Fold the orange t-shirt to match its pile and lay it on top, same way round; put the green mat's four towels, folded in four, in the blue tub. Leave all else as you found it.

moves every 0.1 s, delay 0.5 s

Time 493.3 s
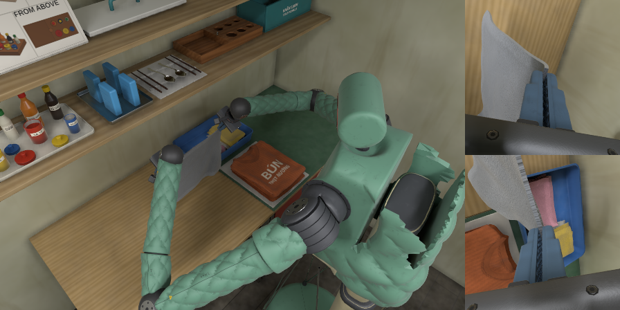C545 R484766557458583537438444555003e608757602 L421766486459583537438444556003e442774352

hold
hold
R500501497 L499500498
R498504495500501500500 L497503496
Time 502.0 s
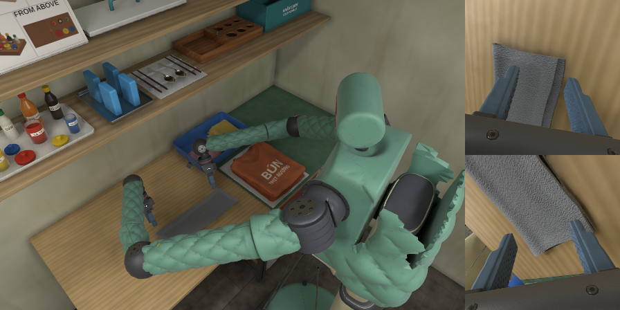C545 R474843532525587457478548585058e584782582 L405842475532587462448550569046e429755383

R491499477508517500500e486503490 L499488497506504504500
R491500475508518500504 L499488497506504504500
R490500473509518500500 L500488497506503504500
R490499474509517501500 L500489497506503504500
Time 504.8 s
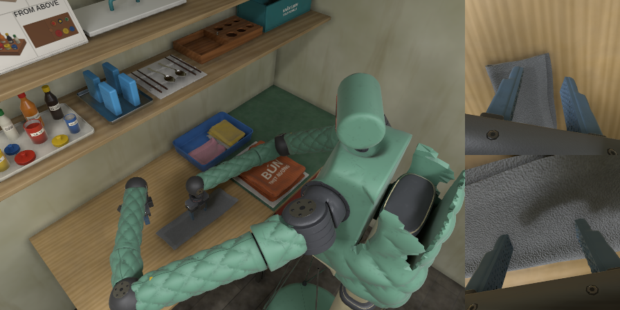C545 R457855497500600500573500568068e567795560 L402822468500600500461500592042e429742346

hold
hold
R501500500
R501502500
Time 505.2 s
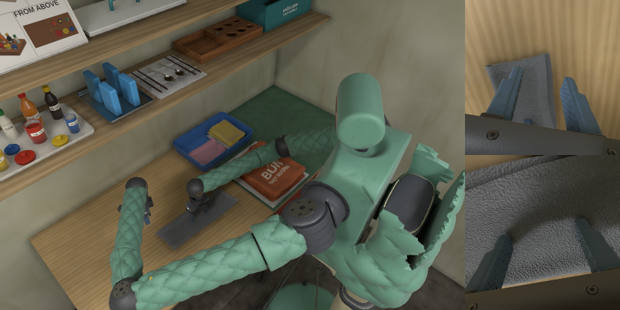C545 R457858498500600500573500568068e568796559 L402822468500600500461500592042e429742346

R501503500
R501502500
R502502500
R502503500
hold
R502502500500500500494
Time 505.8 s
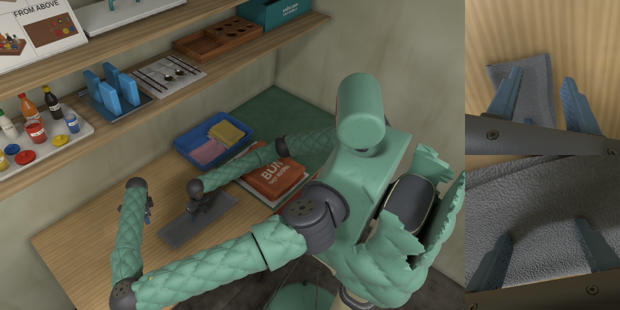C545 R457859497500600500573500568068e568797559 L403822468500600500461500592042e429742346

hold
hold
hold
R502503501500500500493
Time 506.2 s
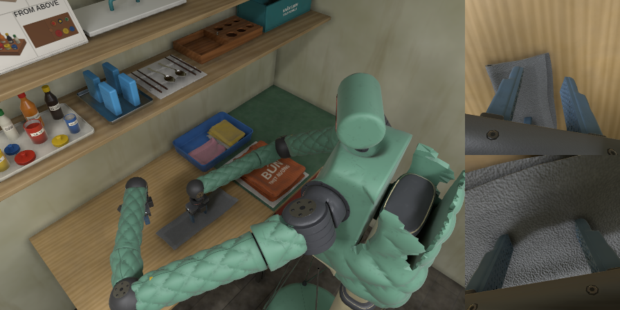C545 R457860497500600500573500568068e568797559 L403822468500600500461500592042e429742346

hold
R502502500500500500492
hold
R502502500500500500493
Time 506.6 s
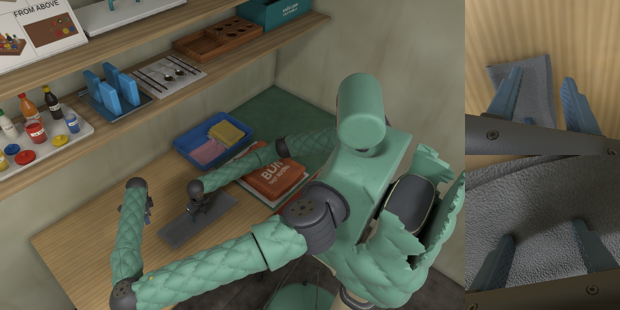C545 R457860497500600500573500568063e568797559 L403822468500600500461500592042e429742346

R502503500
R502503500500500500492
R502502500
R502502500500500500492
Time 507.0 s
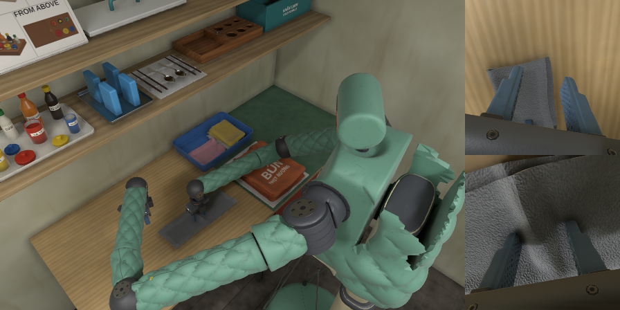C545 R457860497500600500573500568049e568797559 L403822468500600500461500592042e429742346

hold
R502503501500500499492
hold
R502502500500500500492
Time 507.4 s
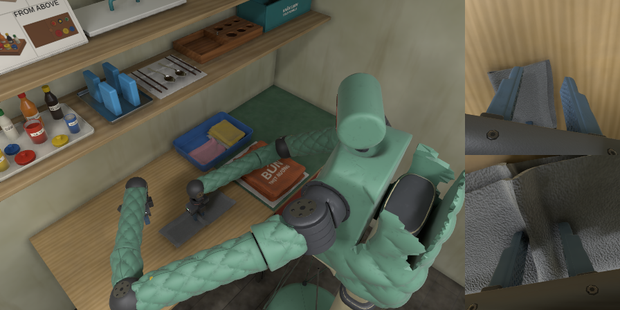C545 R457860497500600500573500568035e568797559 L403822468500600500461500592042e429742346

hold
R502502500500500500494
R502503500
R502503500500500500494
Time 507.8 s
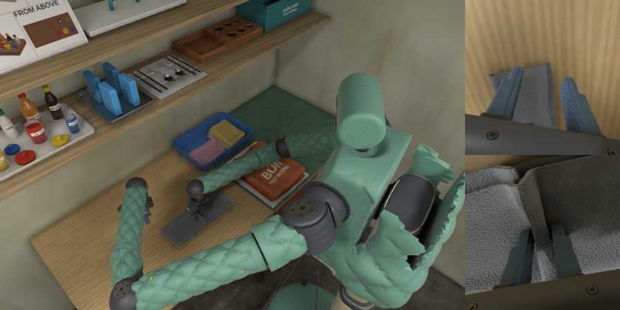C545 R457860497501600500573500568021e568797559 L403822468500600500461500592042e429742346

R502502500500500500494
R502502500500500500495
R502503500500500500495
R502503500500500500495
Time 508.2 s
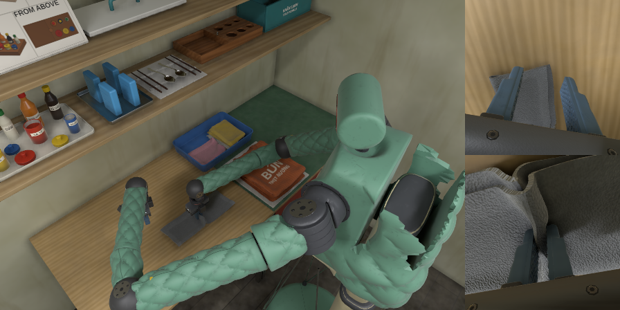C545 R457860497500600500573500568011e568797559 L403822468500600500461500592042e429742346

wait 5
R502499500
hold
R502497500
R502492500
R502488500
R502484500
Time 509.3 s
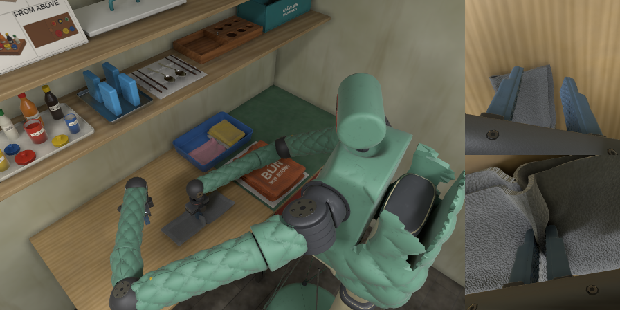C545 R457860497500600499573500568009e568797559 L403822468500600500461500592042e429742346

R501480500
R501476500
R501473500
R502471500e491490504
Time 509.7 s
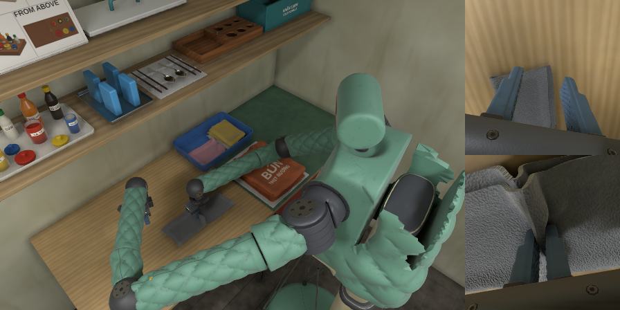C545 R457859497500600499573500568009e568797559 L402822468500600500461500592042e429742346

R502469500e490488504
R501465500e489488504
R501462500500499500500
R501458500501498500500
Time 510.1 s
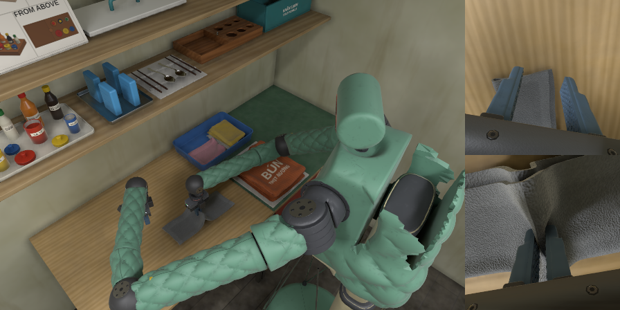C545 R457850497500600499573500568008e567794561 L403822468500600500461500592042e429742346

R501454501502497501500
R502453502502496502500
R501453505502495502500e486472513
R501458507503494501500e484460519
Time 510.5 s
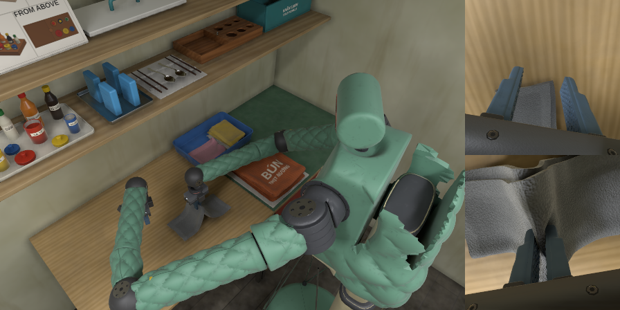C545 R457836497500600500573500568008e564789564 L403822468500600500461500592042e429742346

R500463509504493502500e486462518
R501471511504491503500e492473513
R501477515505490503500
R499478520505489503500
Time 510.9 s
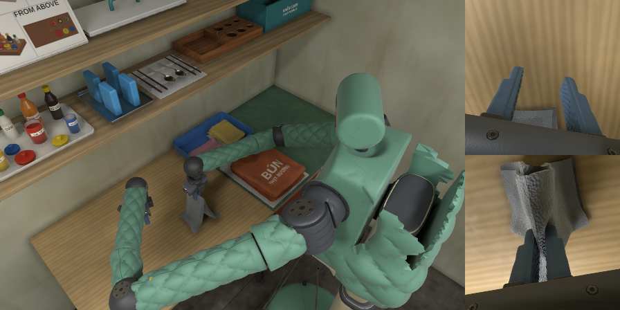C545 R457819498498600502570500571008e562784567 L403822468500600500461500592042e429742346

R499480525506488504500
R498482530506487504500
R497485532506488504500
R498488534506488504500
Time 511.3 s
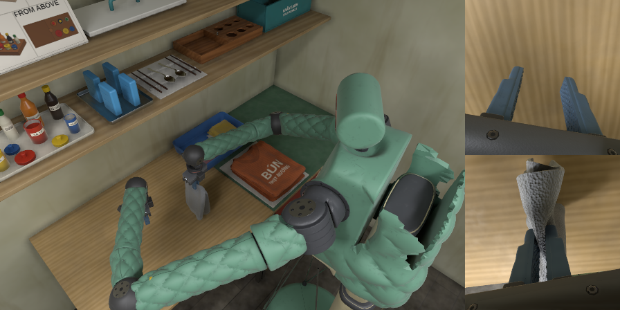C545 R457803503494600508561498579008e558768577 L403822468500600500461500592042e429742346

R498490534507487503500
R498492536508486502500
R498493538509486502500e512480516
R498493542510485502500e514479516
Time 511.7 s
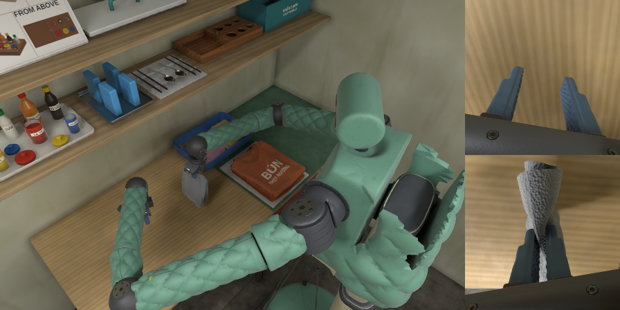C545 R456795514487598515547493588008e562759584 L403822468500600500461500592042e429742346

R499494545510485502500e517481516
R499495547510485502500e519487514
R498495549510485502500e519494511
R498496549510485501500
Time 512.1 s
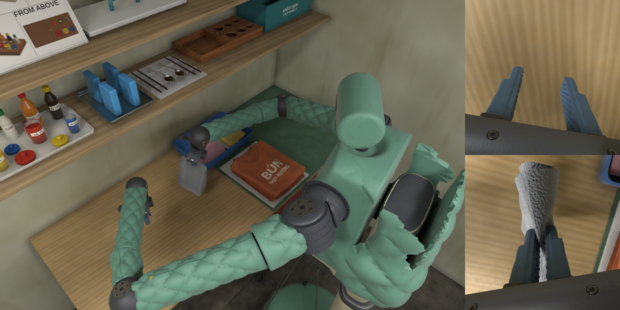C545 R454792529480596522530485594008e569751591 L403822468500600500461500592042e430742346

R497497550510485501500
R497498550510485501500
R496498550509486499500
R496499553509487497500
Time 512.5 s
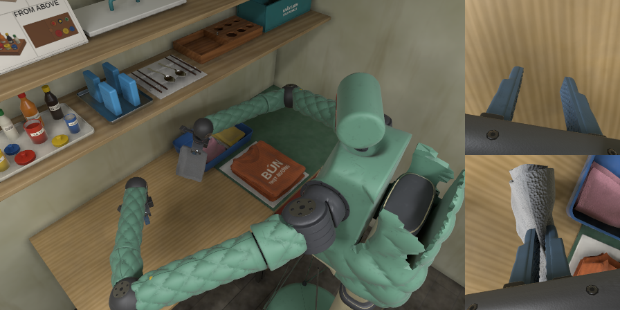C545 R453791546473592529512473596008e576746597 L403822468500600500461500592042e430742346

R496500553508487497500e508488506
R495502554508487497500e506489505
R495502554509487497500e503491503
R495502551508487497500e499494501
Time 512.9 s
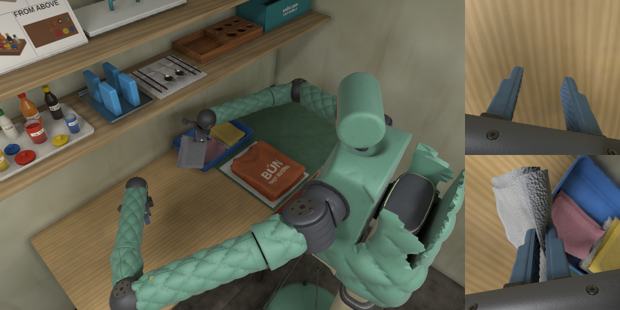C545 R452790570464586535489458590008e588740603 L403822468500600500461500592042e430742346

R494502546508487497500e497495500
R494503540507489497500
R494505534506491497500
R494506528504493497500
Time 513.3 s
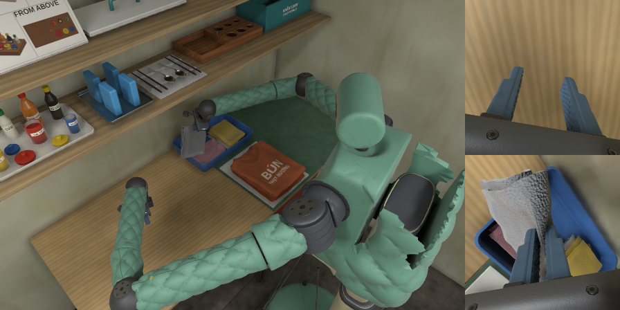C545 R449791593462584539470449581008e593735606 L403822468500600500461500592042e430742346

R494507523503494498500
R495508520503495498500
R497508517502496498500
R497507514502496499500
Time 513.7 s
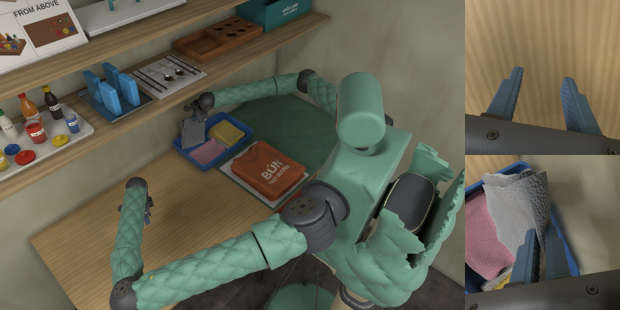C545 R447793611460582540456444570008e594732607 L403822468500600500461500592042e430742346

R497506511502497499500
R498506509502497499500
R498504507
R499503505501498499500
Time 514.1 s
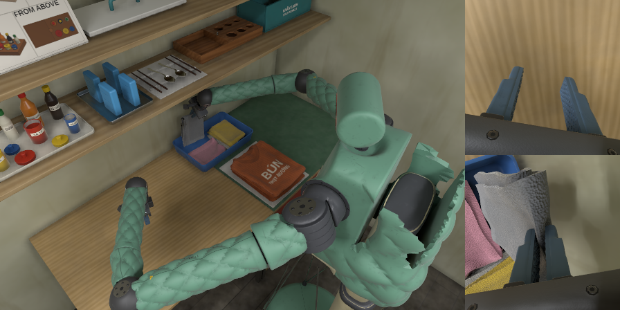C545 R444796622459582541448443563008e593732607 L403822468500600500461500592042e430742346

R500501503
hold
R502499501501499500500
hold
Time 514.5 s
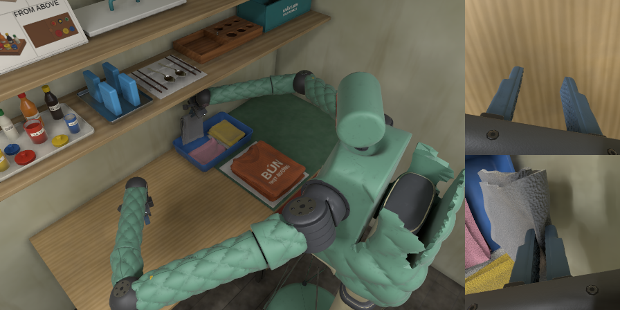C545 R442800628459582541443442559008e590734606 L403822468500600500461500592042e430742346

hold
R501498500
hold
hold
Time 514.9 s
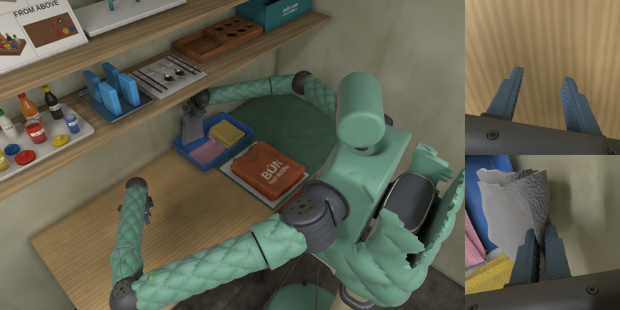C545 R441802629459582540442443558008e590734606 L403822468500600500461500592042e430742346

hold
hold
hold
hold
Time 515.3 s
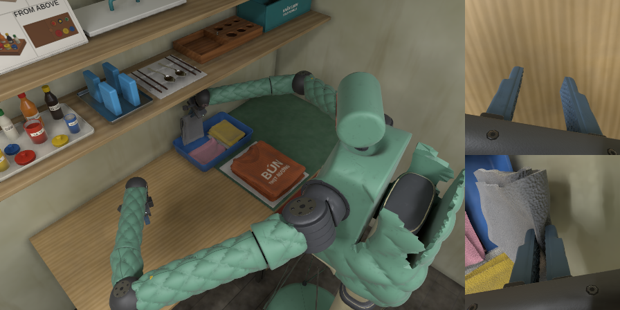C545 R441802629459582541442442557008e590734606 L403822468500600500461500592042e430742346

hold
hold
hold
hold
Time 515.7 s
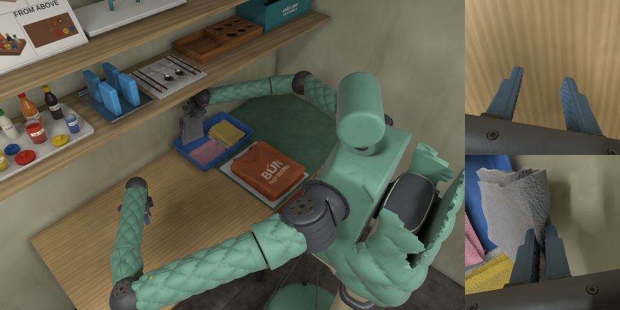C545 R441802629459582541442442557008e590734606 L403822468500600500461500592042e430742346

hold
R502500500
R502501500
R502504500
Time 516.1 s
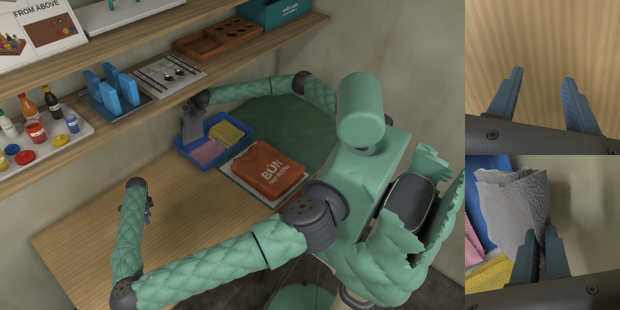C545 R441801629459582541442442557008e590734606 L403822468500600500461500592042e430742346

R502507500e489503496
R502511501e488506495
R500511502
R496513505
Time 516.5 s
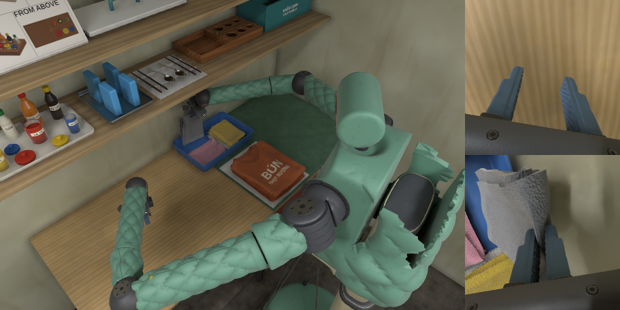C545 R441802629459582541442442557008e590734606 L403822468500600500461500592042e430742346

R493513508500500500500
R495515505
R501517501
R509518494
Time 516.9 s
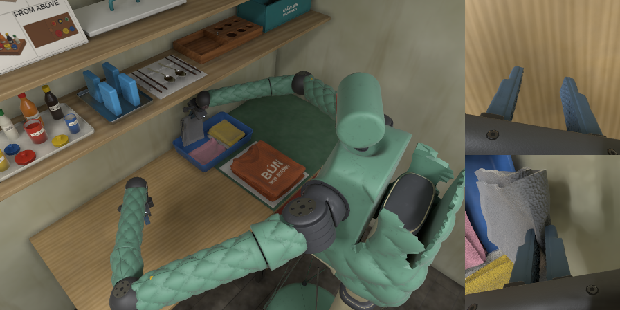C545 R441805629459582541442442557008e589734605 L403822468500600500461500592042e430742346

R514518489 L502498500
R516518486
R517517485e501509498
R517516485
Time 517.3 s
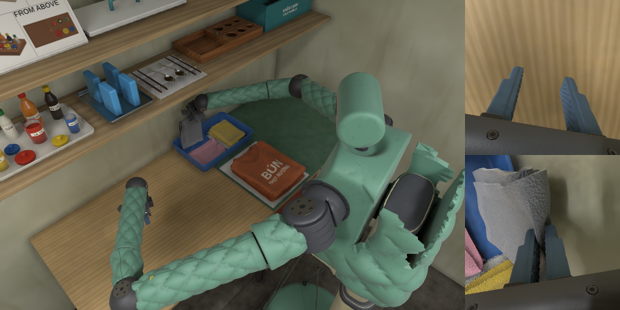C545 R439813632460582541442443558008e586739603 L402822468500600500461500592042e430742346

R518516484
R519517483
R520517482
R521517481
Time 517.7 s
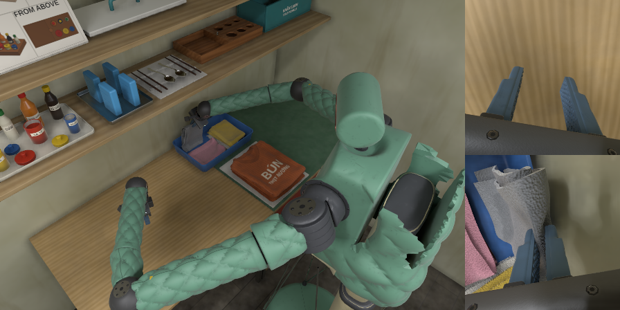C545 R443820628459582541442442558008e589742603 L403822468500600500461500592042e430742346

R522518480
R522519480
R521517481e506509498
R520515481
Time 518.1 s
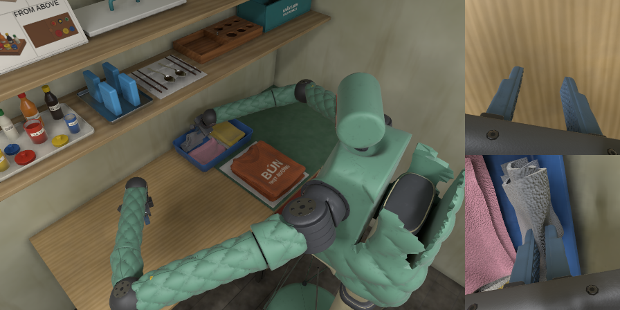C545 R450828620459582541442442558008e595745604 L403822468500600500461500592042e430742346

R518511483501499501500
R517510485
R514508488501500501500
R511505490501500501500
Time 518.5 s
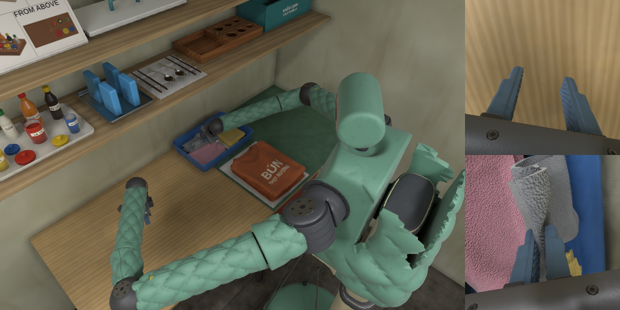C545 R460837611459582541442442558008e602750604 L403822468500600500461500592042e430742346

R509504493
R507502495
R504501497
hold
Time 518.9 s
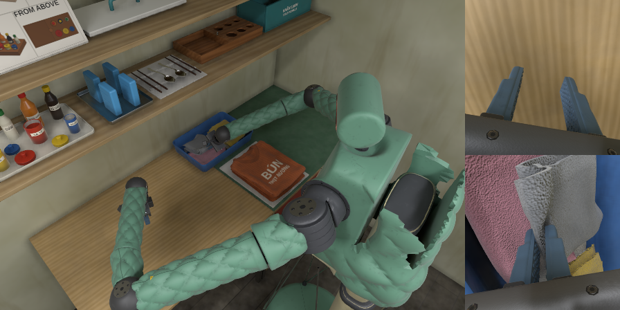C545 R466842605458581541443441557008e606753604 L403822468500600500461500592042e430742346

hold
hold
R503498498
R505497497
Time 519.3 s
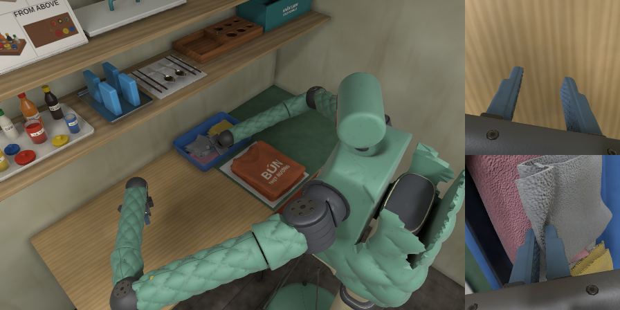C545 R470844601458580542443440557008e609755604 L403822468500600500461500592042e430742346

R506497496
R507497495
R506498495
R505498496
hold
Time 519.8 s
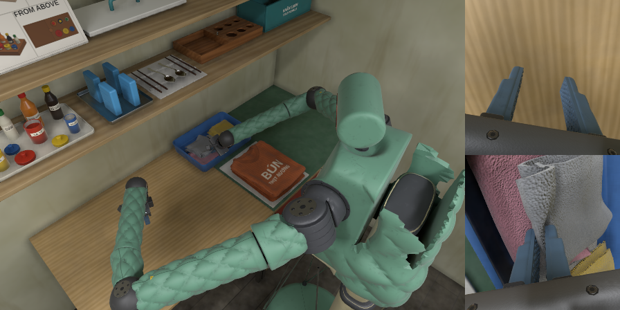C545 R470845601458580542443440557008e609755604 L403822468500600500461500592042e430742346

hold
hold
hold
R501498500501499501505
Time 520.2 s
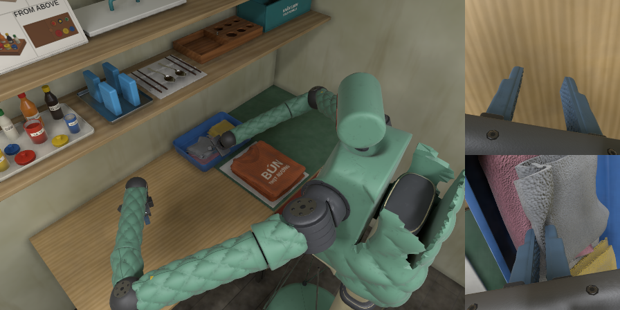C545 R472844599458580542443440557008e611755604 L403822468500600500461500592042e430742346

R500498501501500501510
R499498502500500500506
R498498502500500500519
R499497502500500500500
R501495501500500500518
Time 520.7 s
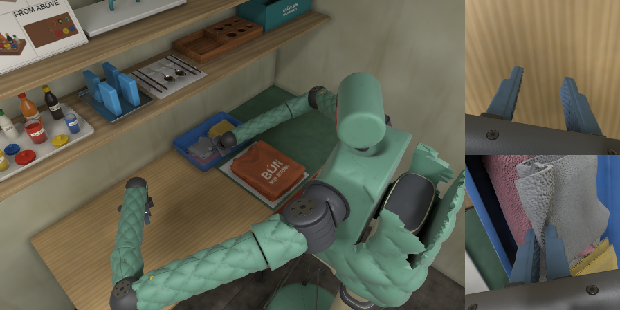C545 R472844598458580542443440557008e612755604 L403822468500600500461500592042e430742346

R503492499e494496500
R504489497
R507484494
R510481491500500500506
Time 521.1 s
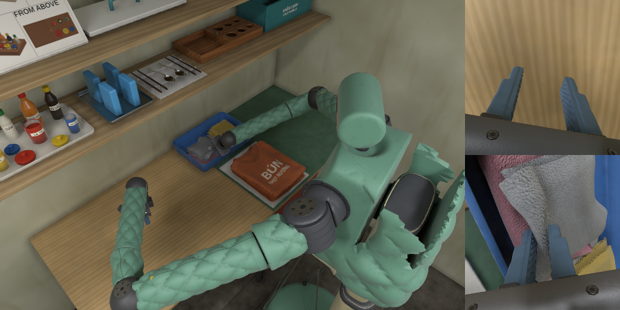C545 R471844599457580542444440557016e611755604 L403822468500600500461500592042e430742346

R511478491
R511479491
R509483492
R506489495
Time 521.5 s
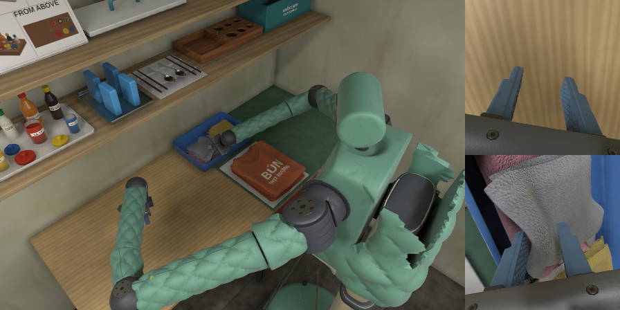C545 R472840599457580542444440557032e612752605 L403822468500600500461500592042e430742346

R503494499
hold
hold
hold
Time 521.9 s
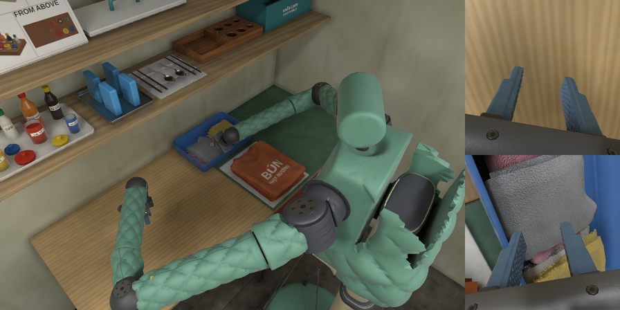C545 R476833595457580543444440557038e615750606 L403822468500600500461500592042e430742346

R497498499498500498500
R490499499496500496500
R479500500493500492500
R471502501489499489496e454495494
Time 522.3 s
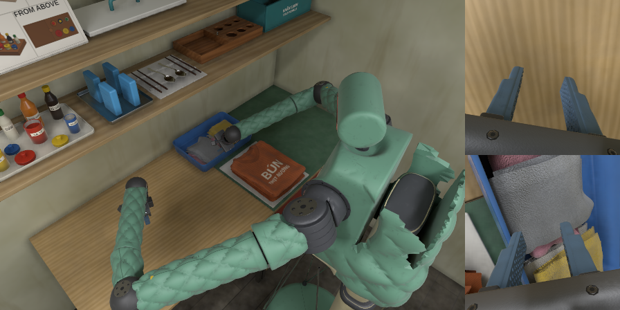C545 R477830594457580542444440557038e617749607 L403822468500600500461500592042e430742346

R466503501487499487500e447494491
R465505502487500486500
R465507502487500486500
R466511503487500487500
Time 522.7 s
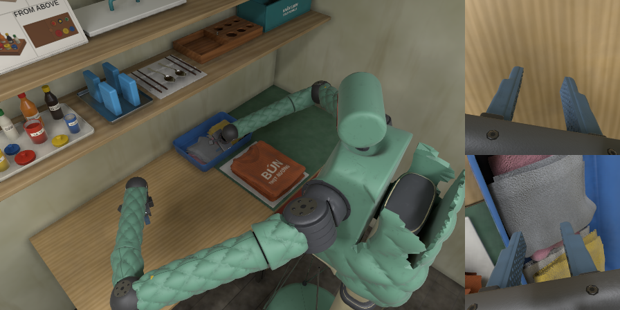C545 R472830594463585538440447560038e610748606 L403822468500600500461500592042e430742346

R468515504487500487500
R470518505488500488500
R478515503492500492500
R487511502495500495497
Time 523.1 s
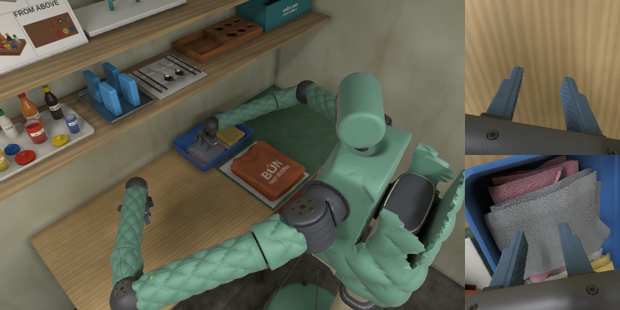C545 R457834595481596519432473568034e589746602 L402822468500600500461500592042e430742346

R495504502
R500500501
hold
R502499500500500500500
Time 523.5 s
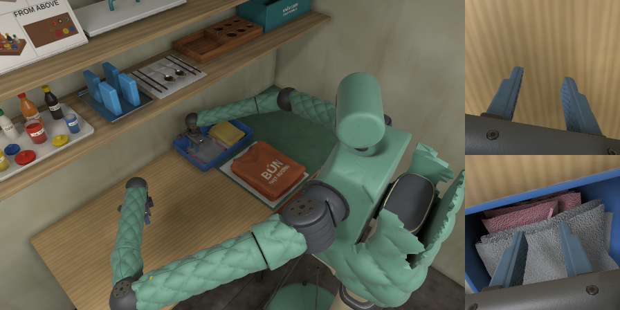C545 R444840597497600503429496570034e572750594 L403822468500600500461500592042e430742346

hold
hold
R501499500500501500500
R502499500500502500500
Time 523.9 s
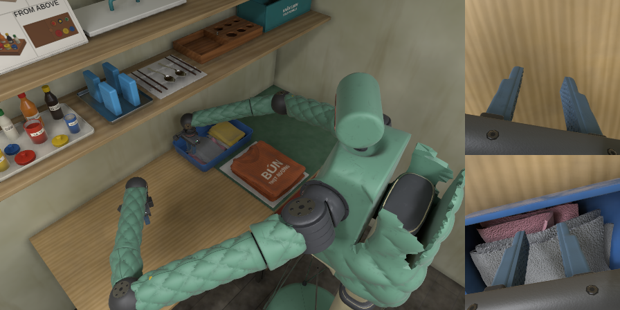C545 R442843597500600500429500570031e565751590 L403822468500600500461500592042e430742346

R502499500500503500500
R502499500500505500500
R501500500500508500500
R501502500500511500500
